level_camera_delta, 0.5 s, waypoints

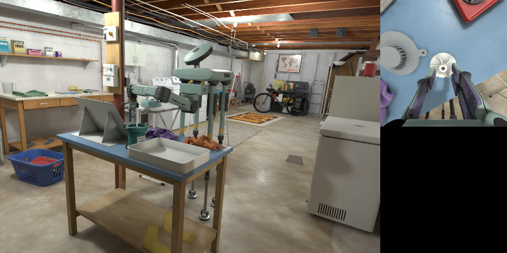R -434 398 1862, 0 100 0, -36 0 93, 36. Base. Camera 478, 1 22 97, 100 -5 0

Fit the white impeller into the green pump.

R507544500500500500500 B500500500
